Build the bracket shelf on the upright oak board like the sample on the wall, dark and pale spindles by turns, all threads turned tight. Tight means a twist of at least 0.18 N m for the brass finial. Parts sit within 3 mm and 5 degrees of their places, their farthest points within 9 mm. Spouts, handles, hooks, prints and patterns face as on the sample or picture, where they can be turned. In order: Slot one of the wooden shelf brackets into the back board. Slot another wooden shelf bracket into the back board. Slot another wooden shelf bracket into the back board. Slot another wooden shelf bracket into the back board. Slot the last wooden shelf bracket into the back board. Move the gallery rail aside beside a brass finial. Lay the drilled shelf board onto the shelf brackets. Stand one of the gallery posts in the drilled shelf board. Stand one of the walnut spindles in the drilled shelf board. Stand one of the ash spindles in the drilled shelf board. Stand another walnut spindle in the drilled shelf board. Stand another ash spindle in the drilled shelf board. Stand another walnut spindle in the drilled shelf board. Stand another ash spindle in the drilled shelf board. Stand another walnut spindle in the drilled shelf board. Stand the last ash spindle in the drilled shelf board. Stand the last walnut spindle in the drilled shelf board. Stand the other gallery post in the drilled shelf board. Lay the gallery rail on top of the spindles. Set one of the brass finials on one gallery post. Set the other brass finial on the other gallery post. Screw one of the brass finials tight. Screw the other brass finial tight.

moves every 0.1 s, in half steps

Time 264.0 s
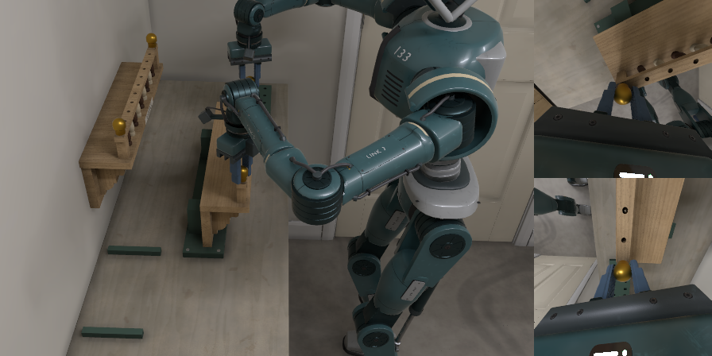C540 R498714606501600500401501486027e550665658 L494713509500600501567499574027e528667442

R498502500500606502500 L500500500500590500500
R498502500500608502500e500498500 L500500500500590500500
R498502500500608502500 L500500500500590500500
R498502500500606502500 L498500500500590500500
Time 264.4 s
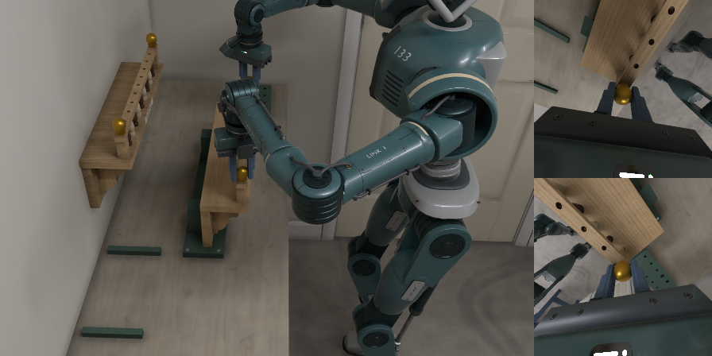C540 R498714606501600500421501561027e551665658 L494713509500600501599500516027e528666442

R498502500500606502500 L498500500500592500500e498490502
R498502500502608500500 L498502500500592500500
R498502502502608500500 L498502500500590500500
R498502502500606502500e504502503 L498502500500590500500
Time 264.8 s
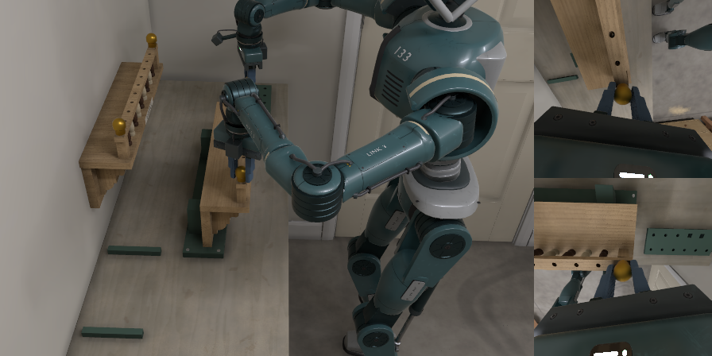C540 R497714605501600500488500599027e550667658 L494713509501600501587500451027e527665442

R500502502500606502500 L498502500500590502500
R500502502502606500500 L498502500500590502500
R498502502502608500500 L498502500500590500500
R500502502502608500500e500500500 L498502500500590500500
